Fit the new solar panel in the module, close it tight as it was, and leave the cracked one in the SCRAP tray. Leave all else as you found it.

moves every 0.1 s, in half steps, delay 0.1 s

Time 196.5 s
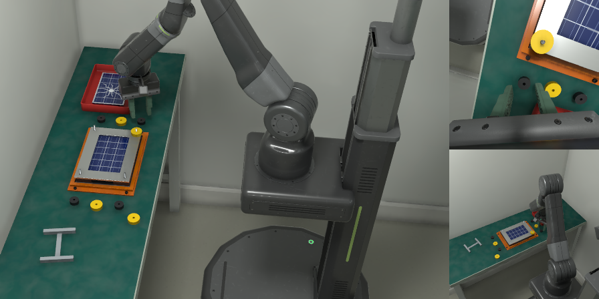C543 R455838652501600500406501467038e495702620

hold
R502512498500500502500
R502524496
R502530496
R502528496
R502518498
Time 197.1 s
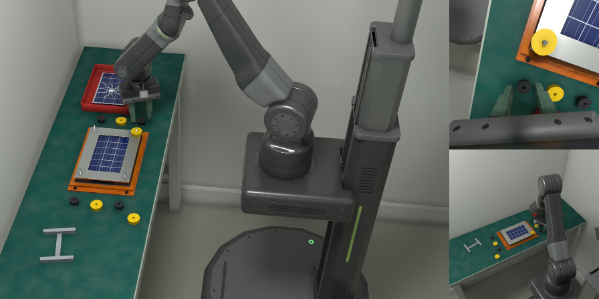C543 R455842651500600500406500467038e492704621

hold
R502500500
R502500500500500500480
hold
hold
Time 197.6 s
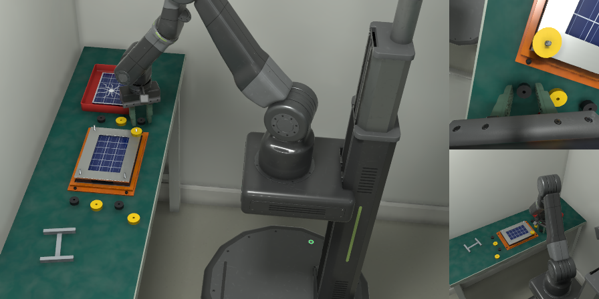C543 R455845651500600500406500467038e490706622

R502498498
hold
hold
hold
R500476490500490500500
R500452476500478500500
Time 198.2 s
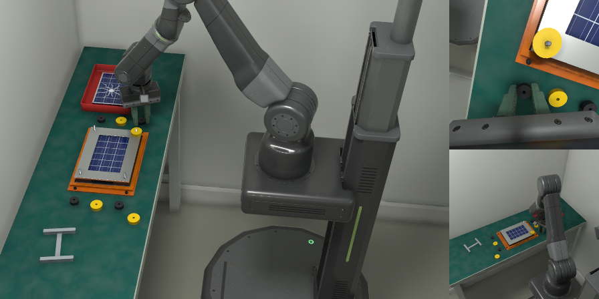C543 R455845651500600500406500466024e490706622

R500434456500458500500
R497430440500442500500
R495450432500436500500
R495480434500438500500
R496502450500452500500
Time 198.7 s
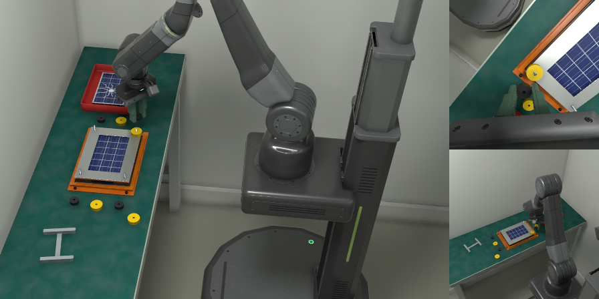C543 R454830637500600500432500427024e500696611

R498510470498470500500
R502510486498486500500
hold
hold
hold
R500500500
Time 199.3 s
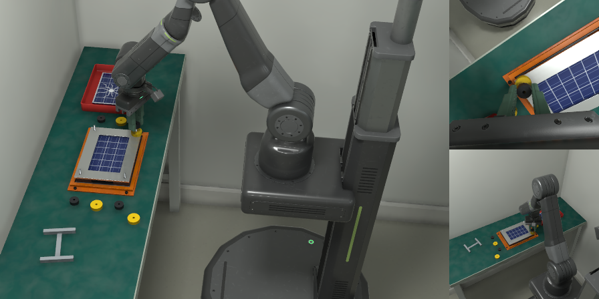C543 R453832631500600500448500415024e499696607

R500502502
R500504502
R502506500
R502508500
R502508500
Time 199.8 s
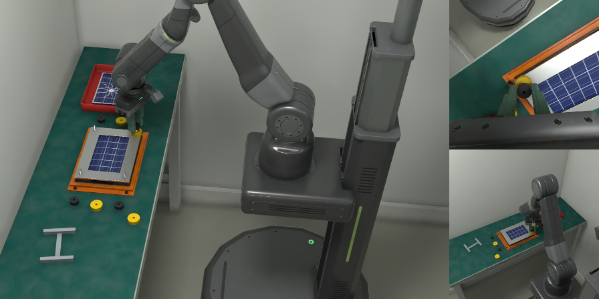C543 R453833631500600500448500415024e498697608

R502508500
hold
R500498500
hold
hold
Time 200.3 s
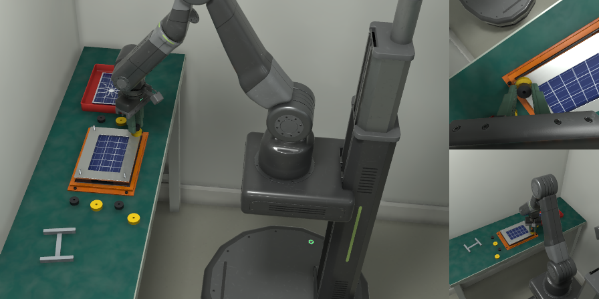C543 R453834632500600500448500415024e497697608

hold
hold
hold
R502492498
R506486498
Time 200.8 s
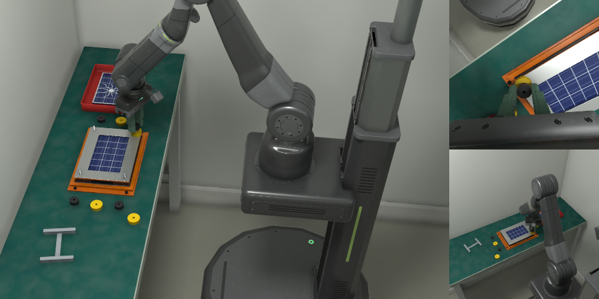C543 R453833631500600500448500415024e498697608

R514486494
R520490488
R520492488
R516492490
R510496494
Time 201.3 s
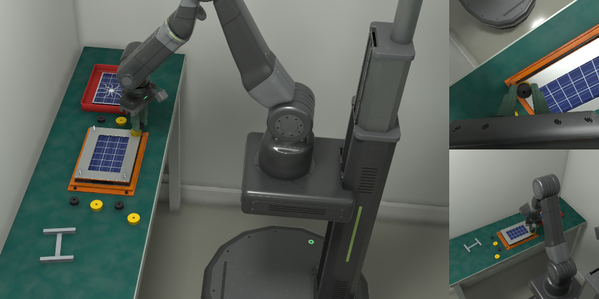C543 R457831629500600500448500415024e502694606

hold
hold
hold
R494498504502500500500
R486498510
R482504512
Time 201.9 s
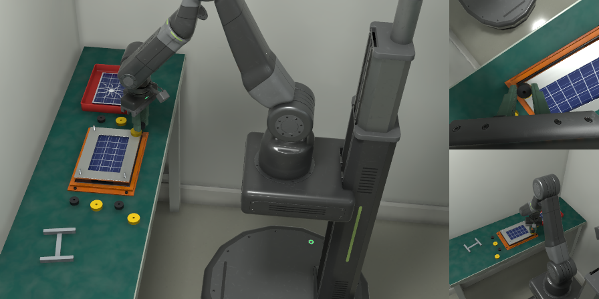C543 R457830629500600500448500415024e502694606

R482510512
hold
R498500502
hold
hold
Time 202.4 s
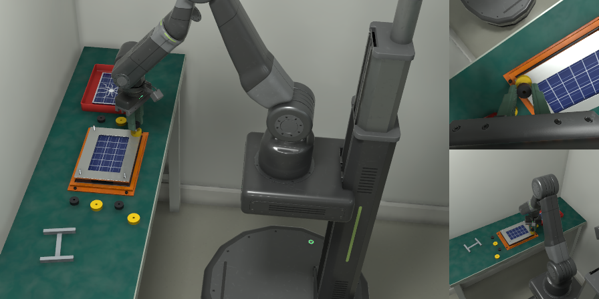C543 R453832632500600501448501415024e499696607

R502500500
R502502500
R502504500
R502506500
R502508500
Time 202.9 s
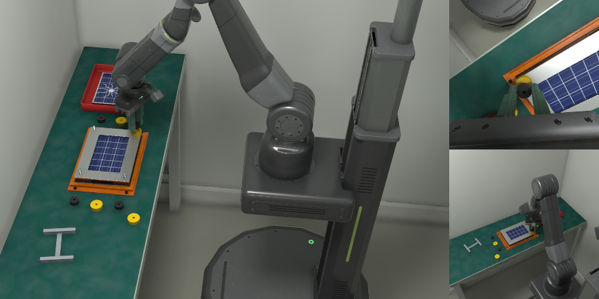C543 R453832632500600501448501415024e499696607

R502508500
R502508498
hold
R502500500
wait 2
R502500500500550500500
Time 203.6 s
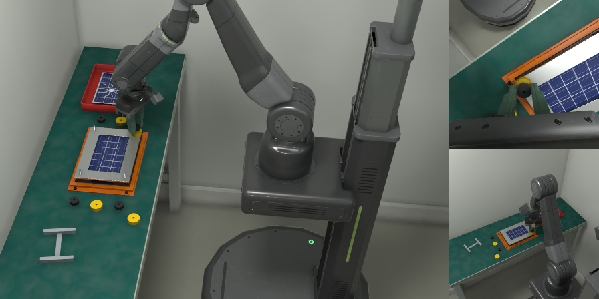C543 R453834632500600500448500415024e497698608

R502500500500600500500
R502500500500616500500
R502500500500618500500
R502500500500618500500
R502500500500618500500
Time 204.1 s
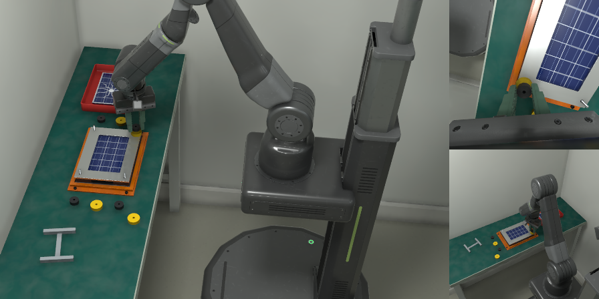C543 R453834632500600500402500480024e497698608

R502500500500618500500
R502500500500620500500
R502500500500620500500
R502500500500618500500
R502500500500618500500
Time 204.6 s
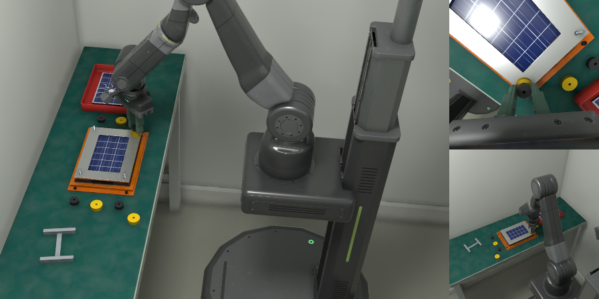C543 R453835632500600500440500580024e497698608

R502500500500618500500
R502500500500618500500
R502500500500618500500
R502500500500618500500
R502500500500618500500
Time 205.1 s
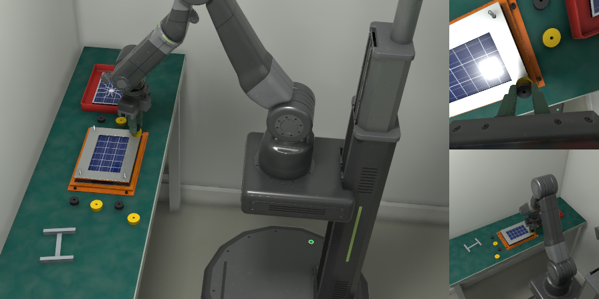C543 R453835632500600500546500589024e497698608

R502500500500620500500
R502500500500620500500
R502500500500618500500
R502500500500618500500
R502500500500618500500
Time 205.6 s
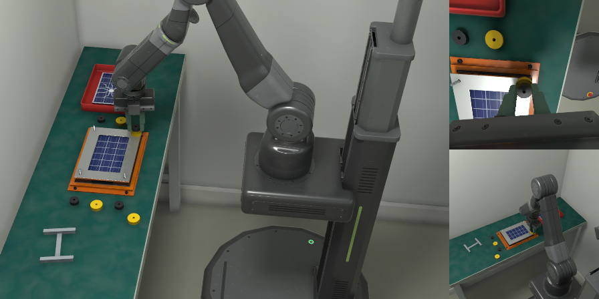C543 R453835631500600500600500497024e497698608

R502500500500618500500
R502500500500618500500
R502500500500612500510
R502500500500580500500
R502500500500544500500
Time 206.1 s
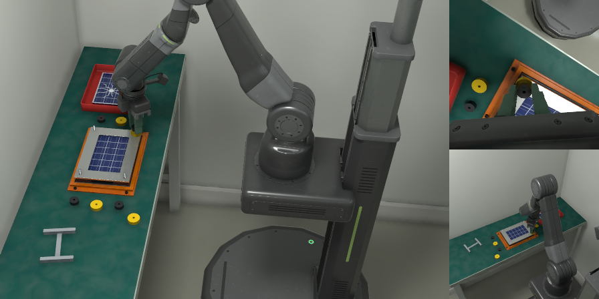C543 R453835632500600500543500410024e497698608

R502500500500520500500
hold
hold
hold
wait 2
R502498500500450500500
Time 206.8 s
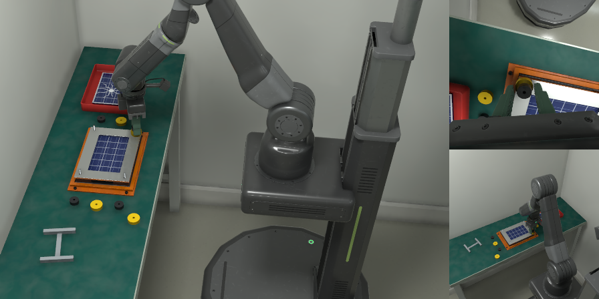C543 R453835632500600500523500403034e497698608

R502498500500400500500
R502498500500384500500
R502498498500382500500
R502498498500382500500
R502498500500382500500
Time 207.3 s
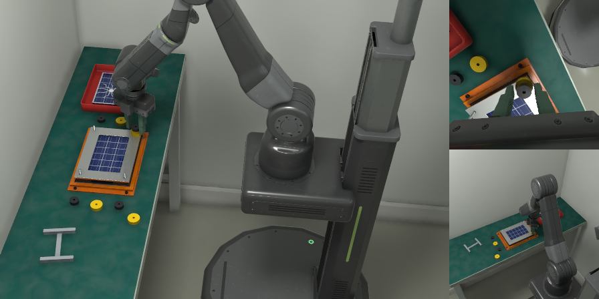C543 R453835631500600500592500460034e497698608

R502498500500382500500
R502500500500382500500
R502500500500380500500
R502498500500380500500
R502498500500382500500
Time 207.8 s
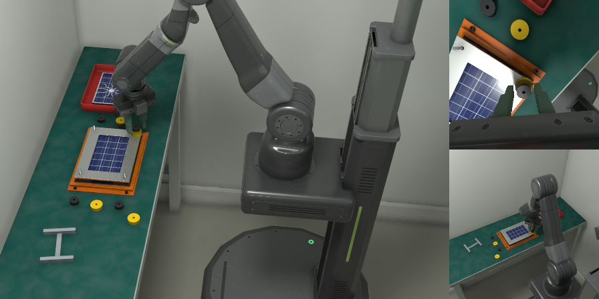C543 R453835632500600500575500566034e497698608

R502498498500382500500
R502500498500382500500
R502498500500382500500
R502498500500382500500
R502498500500382500500
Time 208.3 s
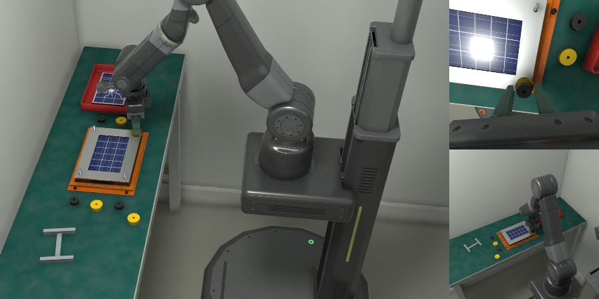C543 R453835632500600500474500596034e497698608

R502500500502382500500
R502500500502382500500
R502498498500382500500
R500498500500382500500
R500498500500382500500
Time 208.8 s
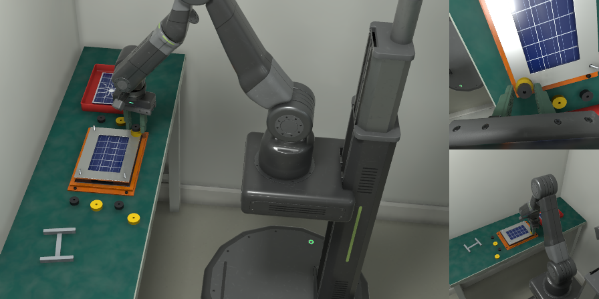C543 R453835631500600500402500518034e497698608

R502498500500382500500
R502498500500382500500
R502500500500388500483
R502500498500420500500
R502498498500456502500
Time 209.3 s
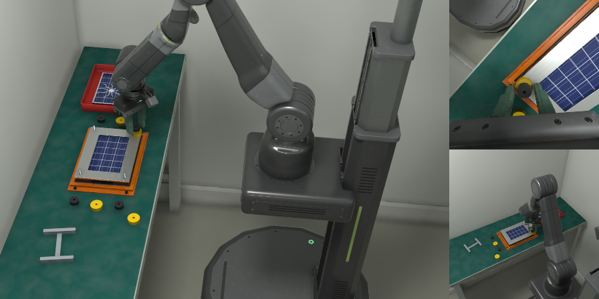C543 R453835632500600500437501423034e497698608

R502498500500480502500
hold
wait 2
R502498500498502500504
hold
R502498500500500500500
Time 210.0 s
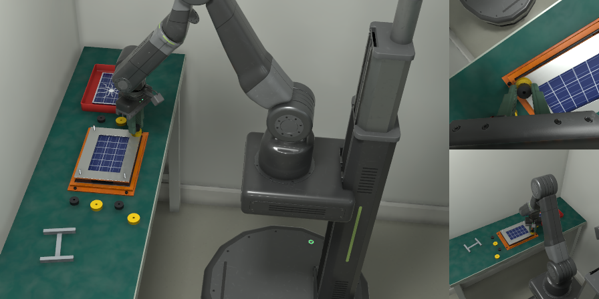C543 R453835631500600500447500415024e497698608

hold
hold
R502498500500550500500
R502498500500600500500
R502498500500616500500
R502498500500618500500
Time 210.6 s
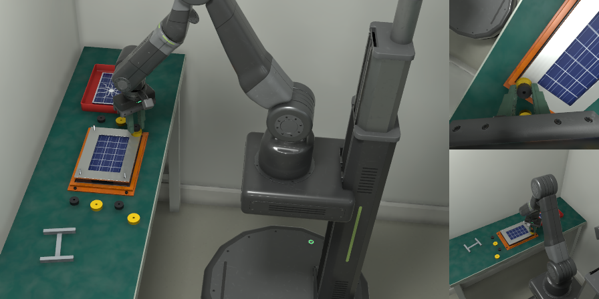C543 R453835632500600500414500449024e497698608

R502498500500618500500
R502498500500618500500
R502498500500618500500
R502498500500618500500
R502498500500620500500
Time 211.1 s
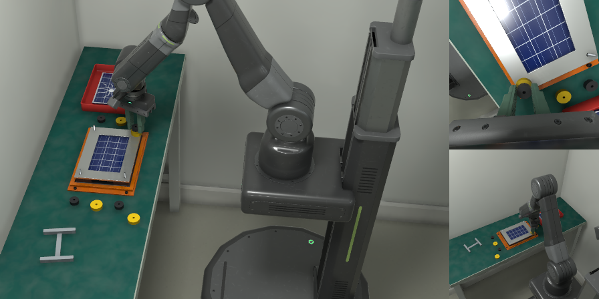C543 R453835632500600500417500555024e497698608

R502498500500620500500
R502498500500618500500
R502498500500618500500
R502498500500618500500
R502498500500618500500
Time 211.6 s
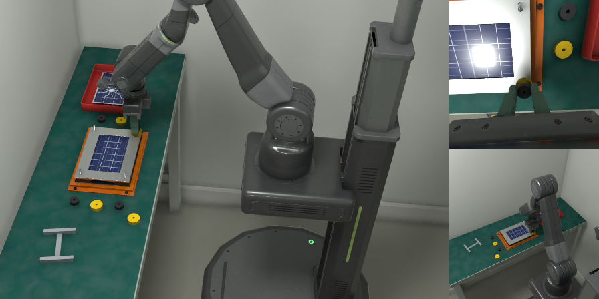C543 R453835632500600500514500599024e497698608

R502498500500618500500
R502498498500618500500
R502498498500618500500
R502498500500620500500
R502498500500620500500
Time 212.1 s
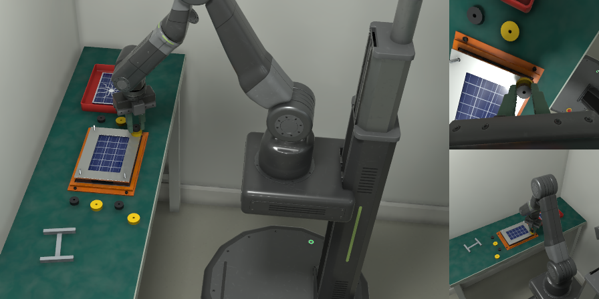C543 R453835632500600500595500530024e497698608

R502498500500618500500
R502498500500618500500
R502498500500618500500
R502498500500618500500
R502498500500612500510
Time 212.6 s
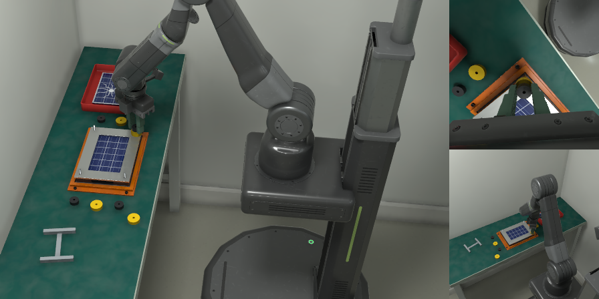C543 R453835632500600500569500427024e497698608

R502498500500580500500
R502498500500544500500
R500498500500518500500
hold
R502498498500500500500
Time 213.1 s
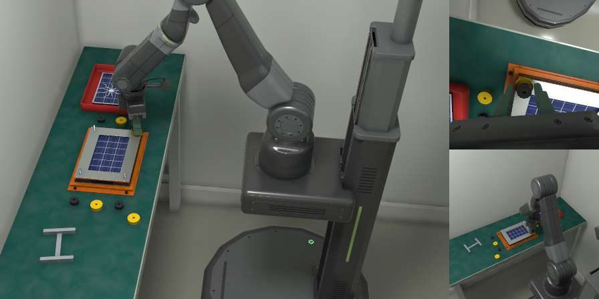C543 R453835632500600500523500403034e497698608

hold
hold
hold
R502500500500450500500
R502500500500400500500
R502498500500384500500
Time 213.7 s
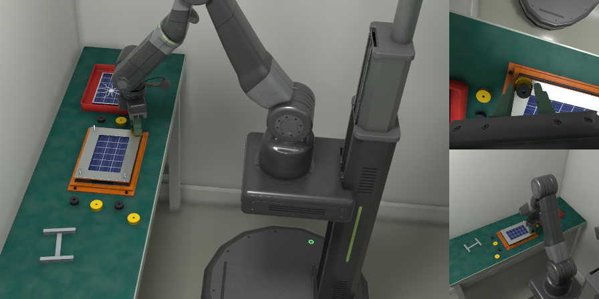C543 R453835631500600500537500407034e497698608

R502498500500382500500
R502498500500382500500
R502498500500382500500
R502498500500382500500
R502498500500382500500
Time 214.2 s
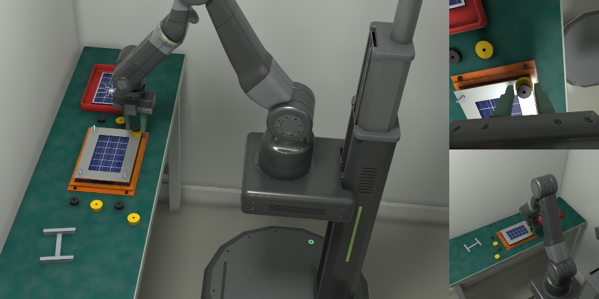C543 R453835632500600500600500493034e497698608

R502500500500382500500
R502500498500382500500
R502498498500382500500
R502498500500382500500
R502498500500382500500
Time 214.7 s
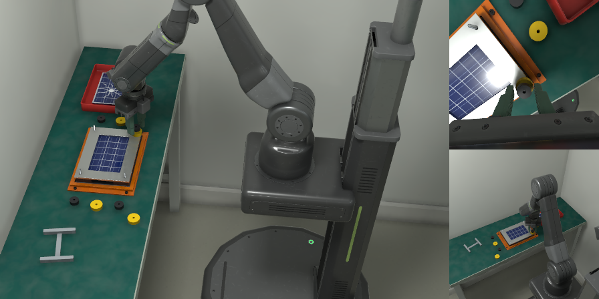C543 R453835631500600500550500587034e497698608

R502498500500380500500
R502498500500380500500
R502500500500382500500
R502500500500382500500
R502498500500382500500
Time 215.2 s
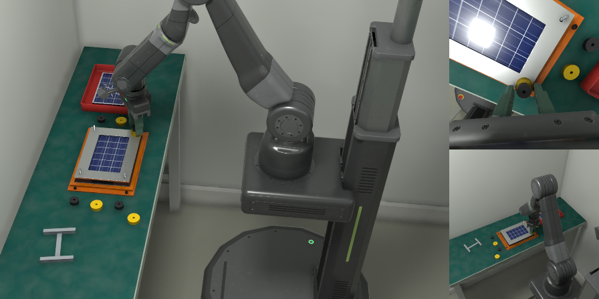C543 R453835632500600500443500582034e497698608

R502498500500382500500
R502498498500382502500
R502498498500382502500
R502498500500382500500
R500500500500382500500
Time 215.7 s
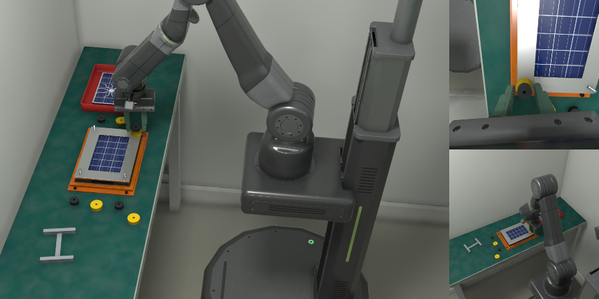C543 R453835631500600500401500484034e497698608

R500500500500388500483
R502498500500420500500
R502498500500456500500
R502498500500482502500
hold
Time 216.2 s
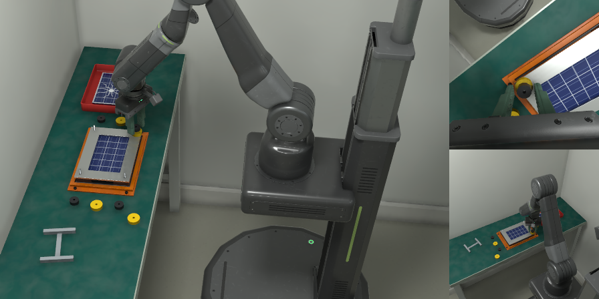C543 R453835632500600500446500416034e497698608

R504498500500500500500
hold
hold
R502498498500500500504
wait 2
R500498500500550500500
R500498500500600500500
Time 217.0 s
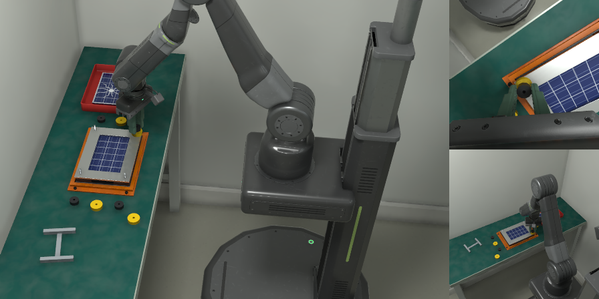C543 R453835632500600500447500415024e497698608

R500498500500616500500
R502498500500618500500
R502498498500618500500
R502498498500618500500
R502498500500618500500
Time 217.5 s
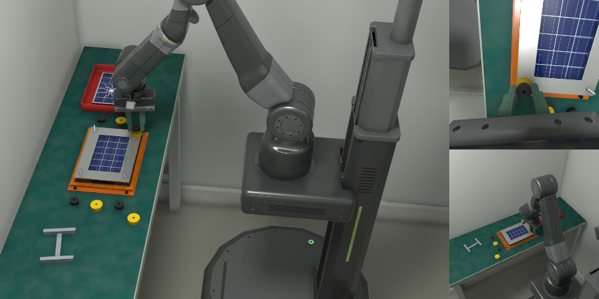C543 R453835632500600500400500502024e497698608

R502498500500618500500
R502498500500618500500
R502498500500618500500
R502498500500620500500
R502498500500620500500
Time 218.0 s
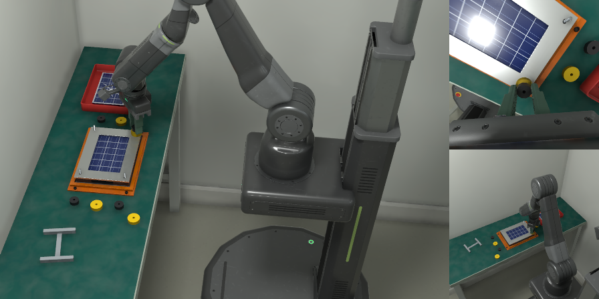C543 R453835632500600500459500591024e497698608

R502498500500618500500
R502498500500618500500
R502498500500618500500
R502498500500618500500
R502498500500618500500
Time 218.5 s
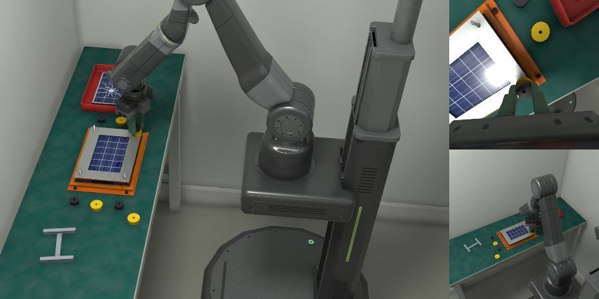C543 R453835631500600500564500577024e497698608

R502498500500618500500
R502498500500620500500
R502498500500620500500
R502498500500618500500
R502498500500618500500
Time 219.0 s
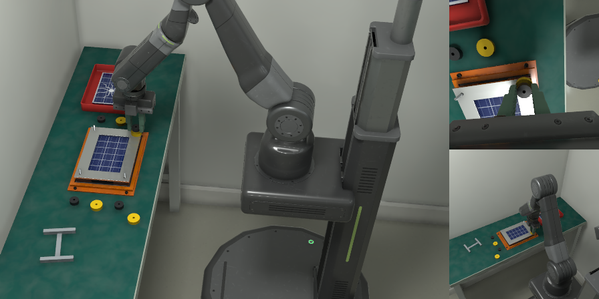C543 R453835631500600500597500475024e497698608

R502498500500618500500
R502498500500612500510
R502498500500580500500
R502498500500544500500
R502498500500518500500
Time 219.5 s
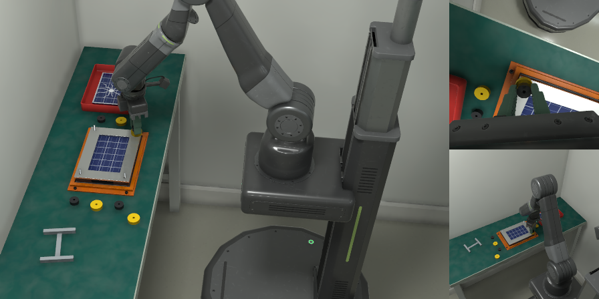C543 R453835632500600500531500405024e497698608

hold
hold
R502500500500500500500
hold
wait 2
R502498498500450502500
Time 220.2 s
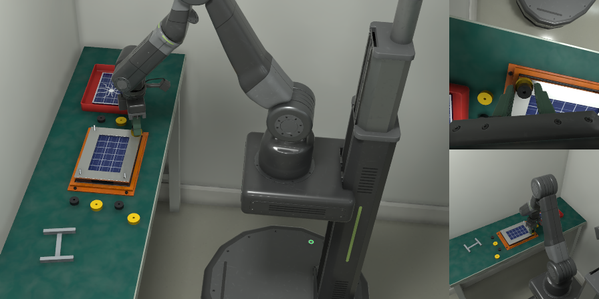C543 R453835632500600500523500403034e496698608

R502498498500400502500
R502498500500384500500
R500498500500382500500
R502498500500382500500
R502498500500382500500
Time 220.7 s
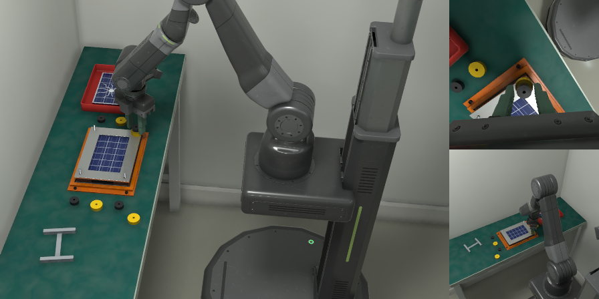C543 R453835632500600500587500450034e497698608

R502500500500382500500
R502500500500382500500
R502498498500382500500
R502498498500380500500
R502498500500380500500
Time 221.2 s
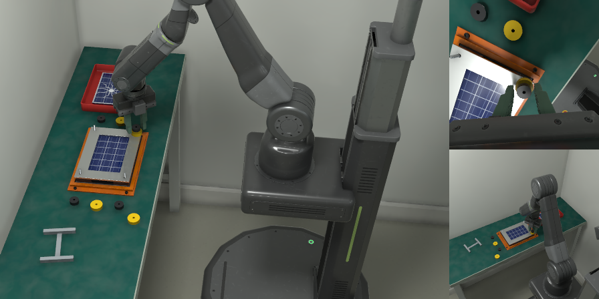C543 R453835632500600500583500556034e496698608

R502498500500382500500
R502498500500382500500
R502500500500382500500
R502500500500382500500
R502498500500382500500
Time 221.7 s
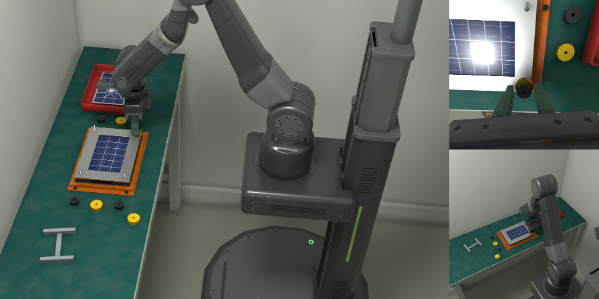C543 R453835632501600500484500599034e496698608

R502498498500382502500
R502498498500382502500
R502498500500382500500
R502498500500382500500
R502500500500382500500
